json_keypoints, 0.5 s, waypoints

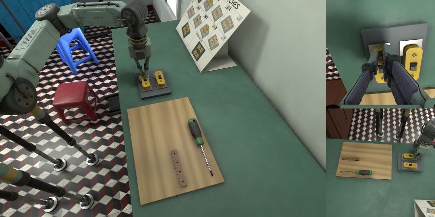R 617 210 56, 1 -1 -100, 100 1 1, 8. Camera 651 -358 552, 5 58 -81, 99 -11 -2
{"arm": {"points": [616.7, 211.6, 175.5, 603.6, 210.1, 55.4, 631.4, 210.4, 55.6]}}

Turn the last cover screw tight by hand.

{"arm": {"points": [611.5, 208.3, 175.6, 604.7, 192.9, 55.7, 620.1, 221.0, 55.5]}}
